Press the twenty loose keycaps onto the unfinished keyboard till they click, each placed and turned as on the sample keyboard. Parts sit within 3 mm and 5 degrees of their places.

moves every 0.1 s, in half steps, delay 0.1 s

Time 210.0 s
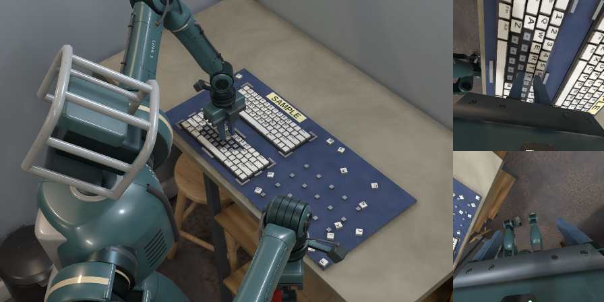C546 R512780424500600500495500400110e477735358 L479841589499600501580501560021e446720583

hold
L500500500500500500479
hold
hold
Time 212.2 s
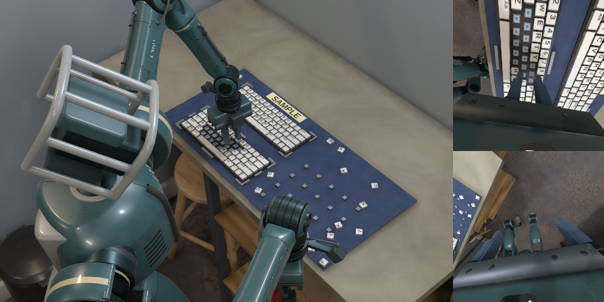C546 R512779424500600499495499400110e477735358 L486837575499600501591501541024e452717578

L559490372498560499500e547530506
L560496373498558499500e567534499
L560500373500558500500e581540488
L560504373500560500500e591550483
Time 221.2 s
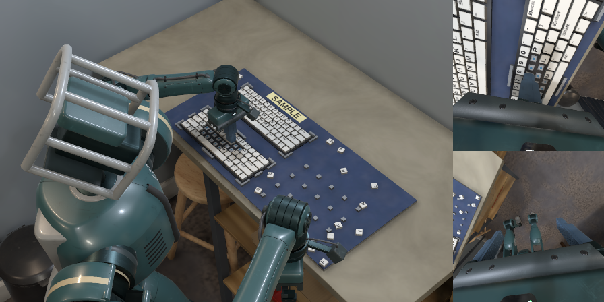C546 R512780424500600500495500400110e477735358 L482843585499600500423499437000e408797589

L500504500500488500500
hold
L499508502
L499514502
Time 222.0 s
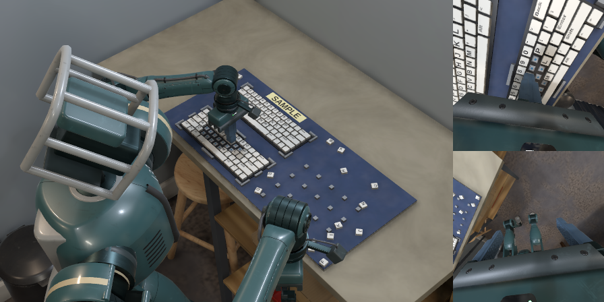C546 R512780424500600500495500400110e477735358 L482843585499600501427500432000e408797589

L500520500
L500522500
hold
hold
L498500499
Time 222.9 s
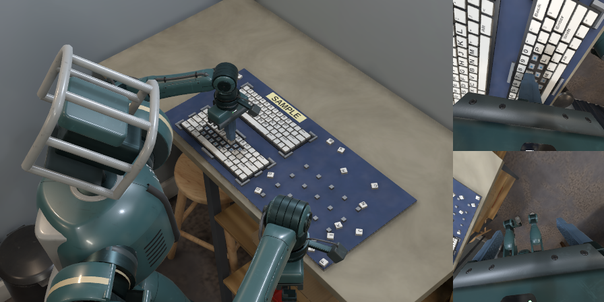C546 R512779424500600500495500400110e477735358 L482840585499600500427500432000e409801587

Le512552473
L499500502e516552472
Le517550470
L505500494500502500524
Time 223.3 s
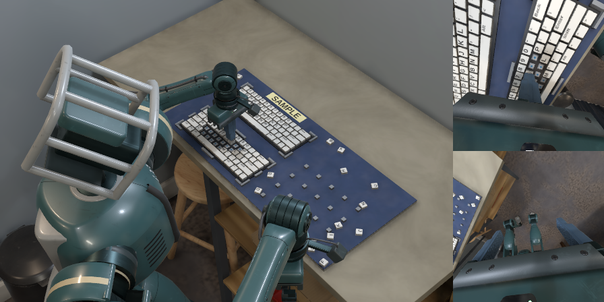C546 R512779424500600500495500400110e477735358 L482840585499600500427499432000e412812581

L522494471500510500500e521492512
L543488442500518500500e532452543
L564484412500528500500e559414566
L568484401498530499500e580408563
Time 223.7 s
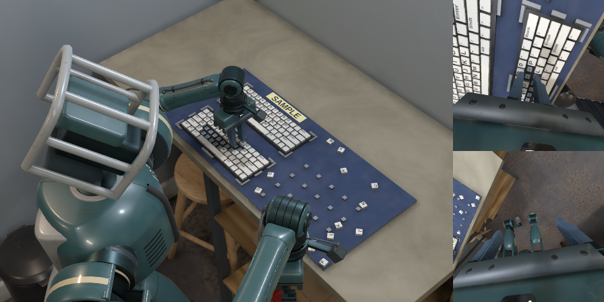C546 R512779424500600499495499400110e477735358 L490838575499600501419500442024e420803589

L555488416497526500500e580430542
L544492435497520500500
L538496446498518499500
L537496447498516499500
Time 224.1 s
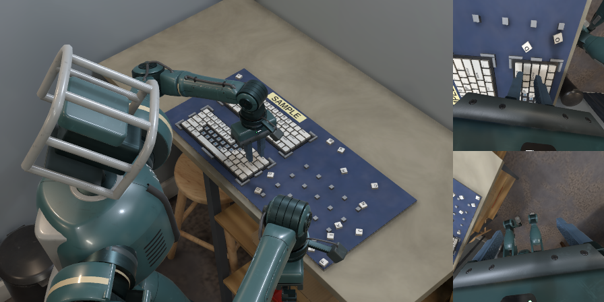C546 R512779424500600499495499400110e477735358 L500836560498600501410499455024e436790595

L538496446498516499500
L542498444498516499500
L542498441498518499500
L545498438498520499500
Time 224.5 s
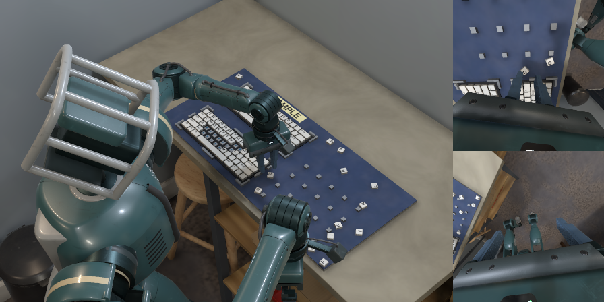C546 R512780424500600499495499400110e477735358 L508836549499600501406499466024e449796591

L557500420498526499500e588544449
L573504399500532500500e612520443
L580506387500536500500e620494439
L580508387498536499500e612476435
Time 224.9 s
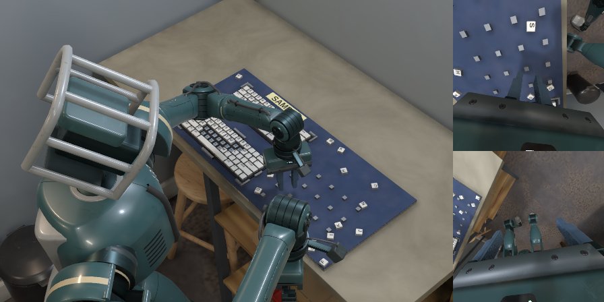C546 R512780424500600499495499400110e477735358 L522836529499600501401499488024e471801579

L579512388498534499500e600480425
L578514393500534497500e587494413
L565516408500528497500
L549514429498522499500
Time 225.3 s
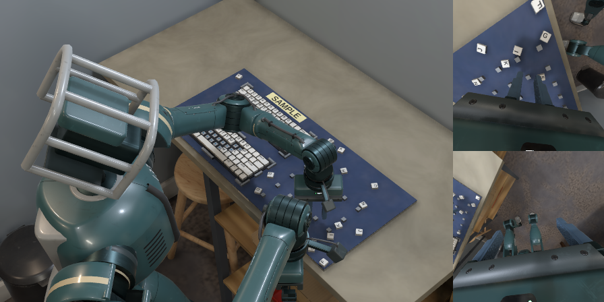C546 R512780424500600499495499400110e477735358 L538839508499600502401499511024e489799562

L531510458498514499500
L517508477
L506506492498502499500
L503502497
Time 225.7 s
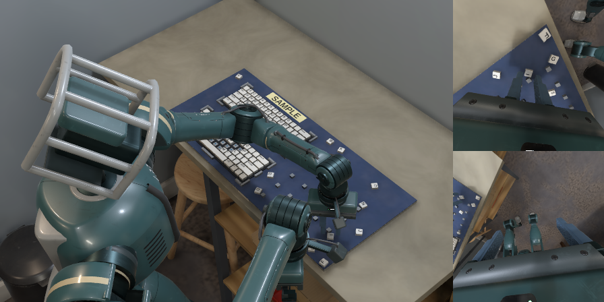C546 R512780424500600499495499400110e477735358 L542840501500600502402500518024e493799556

hold
hold
L498514499
L498524499
L497522500
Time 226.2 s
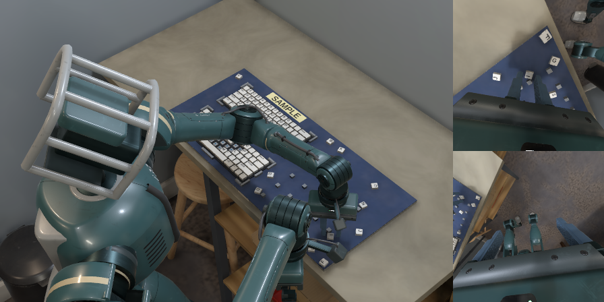C546 R512780424500600500495500400110e477735358 L542843501500600501402500518024e492800556

hold
L500502500
hold
L500500500500500500489
L500500500
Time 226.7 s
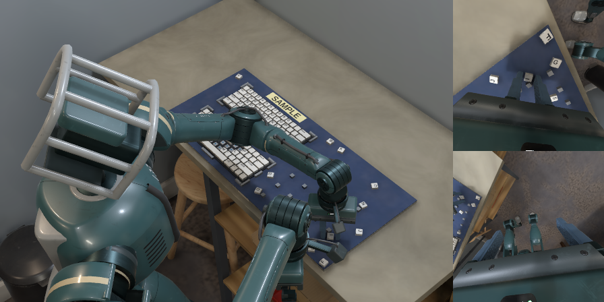C546 R512780424500600500495500400110e477735358 L542844501500600501402500518024e492801556

hold
L500500500500500500496
hold
hold
L500484500
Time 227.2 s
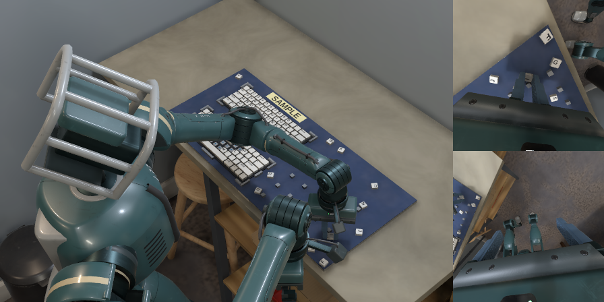C546 R512780424500600500495500400110e477735358 L542844501500600501402500518015e492801556

L497470503500498500500
L485470524500492500500
L466480550500486500500
L444486578499478502500e451486579
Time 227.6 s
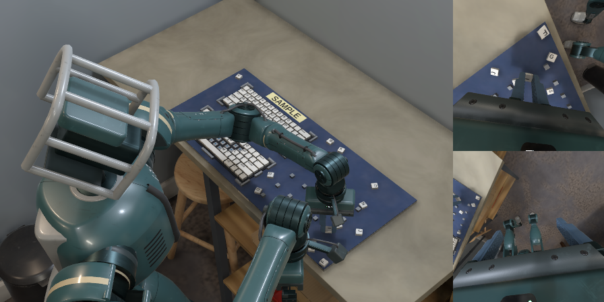C546 R512780424500600500495500400110e477735358 L539839506500600501401500513015e490799561

L433484598500472503500e435468602
L425486607500468503500e421462603
L422488607500468503500
L422492607499468502500
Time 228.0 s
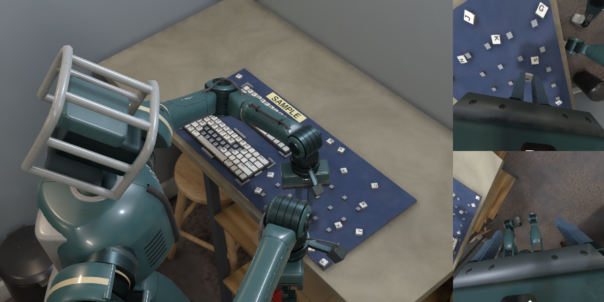C546 R512780424500600500495500400110e477735358 L524836527500600501400500491015e474793581

L424496608500468500500
L424500608502468501500
L425502607502468501500
L426506605499468502500
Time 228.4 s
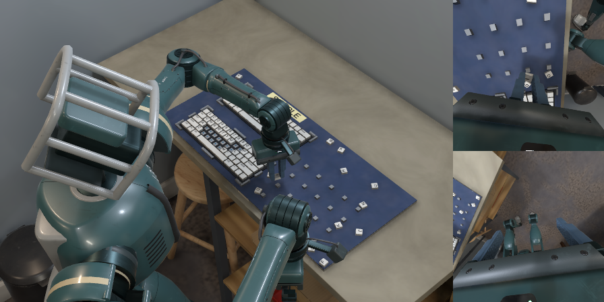C546 R512780424500600500495500400110e477735358 L508836550500600501405500468015e450777596

L425510607499470502500
L425512607500470500500
L428514604500470500500
L438514589500474500500
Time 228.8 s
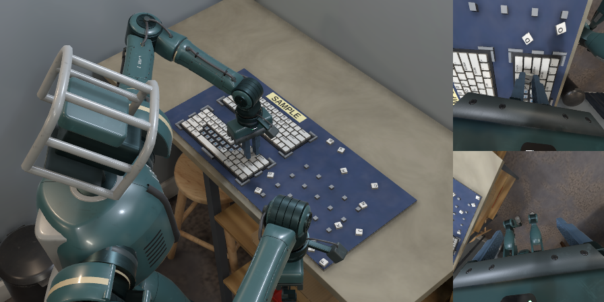C546 R512780424500600500495500400110e477735358 L492838571499600500414500448015e430752598

L455512569502480501500
L471510544502488501500
L485506521500494500500
L495502509
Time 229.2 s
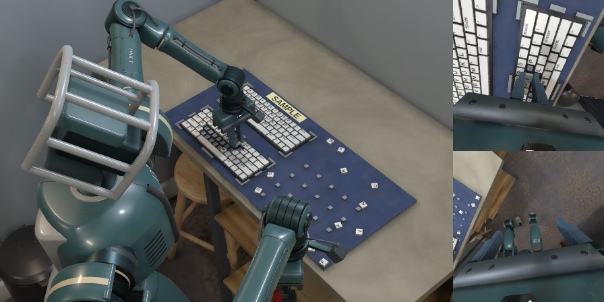C546 R512780424500600500495500400110e477735358 L485840582499600500420499440015e425744596

hold
L500500500
hold
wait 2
L500508500
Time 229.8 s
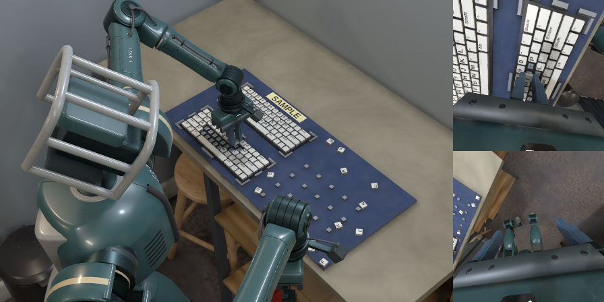C546 R512780424500600500495500400110e477735358 L485840582499600500420500440015e424744596

L500512500
L500512500
L500506500500498500510
L500502500502498501506
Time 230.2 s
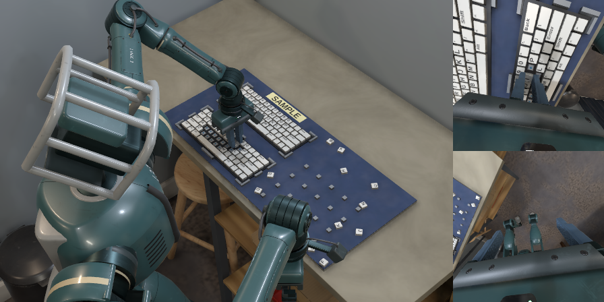C546 R512780424500600500495500400110e477735358 L485842582499600500420499439019e425745596

hold
hold
hold
L500496500
L500494500
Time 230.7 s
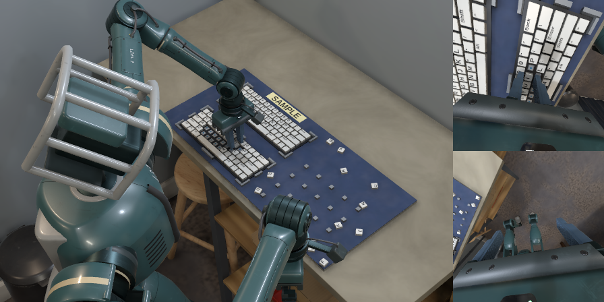C546 R512780424500600500495500400110e477735358 L485842582499600501421499439021e425745596

hold
hold
hold
L500500500500500500479
hold
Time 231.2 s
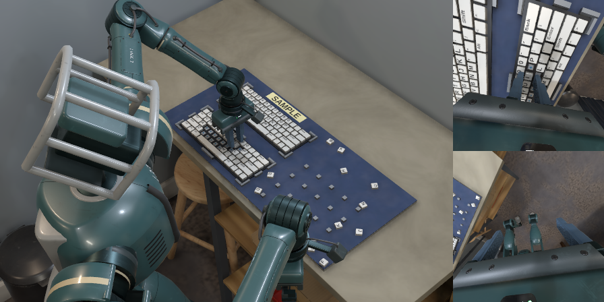C546 R512780424500600500495500400110e477735358 L485842582499600501421499439017e425745596

hold
hold
hold
hold
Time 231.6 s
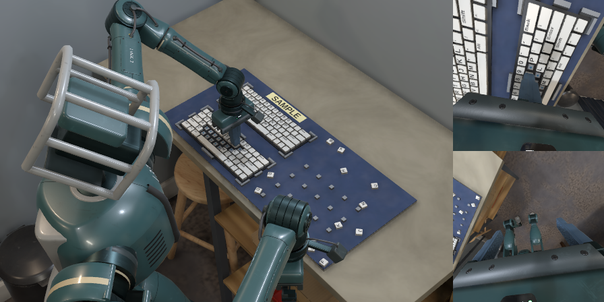C546 R512780424500600500495500400110e477735358 L485842582499600501421499439000e425745596

L500504500
L500510500
L499514502
L499518502
L499522502
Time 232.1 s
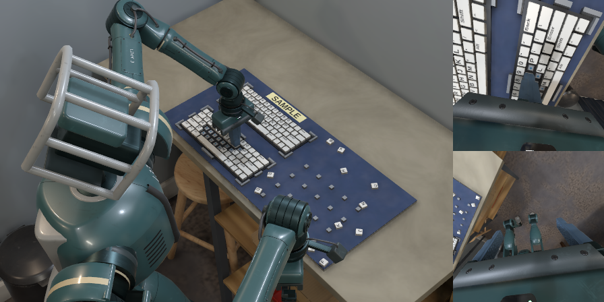C546 R512779424500600500495500400110e477735358 L485842582499600501421500439000e426745596

hold
hold
L499500502
L500482497500500500524
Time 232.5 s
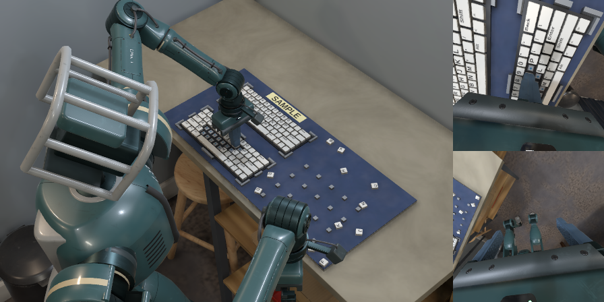C546 R512780424500600500495500400110e477735358 L485843582499600501421500439000e426745596

L509472474500492500500
L519472443500484500500
L531480408500474500500
L538488388500468500500
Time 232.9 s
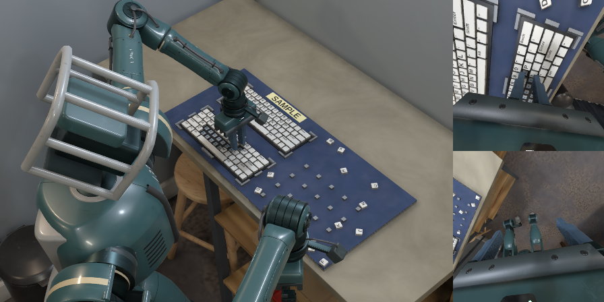C546 R512779424500600500495500400110e477735358 L489838571499600501428500431024e428748597

L541500377500464500500
L541510380498464499500
L536516399498468499500
L526516423500476500500
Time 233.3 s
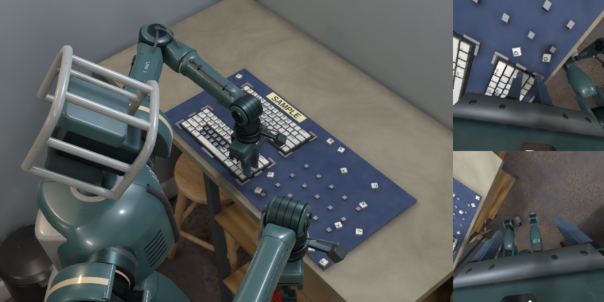C546 R512780424500600499495499400110e477735358 L497839547499600501446500416024e444772598

L516514453500484500500
L508510475500492500500e523524491
L503506490
hold
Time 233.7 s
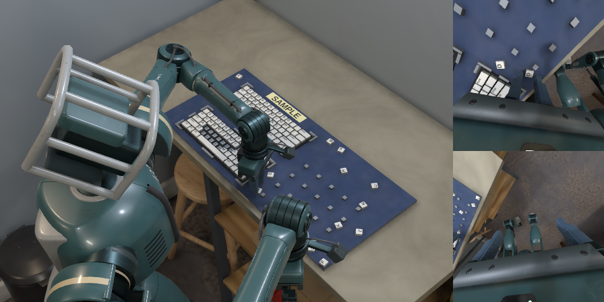C546 R512779424500600500495500400110e477735358 L499841541499600501453501412024e450780596

hold
hold
L500510500
L500520500
L500518500
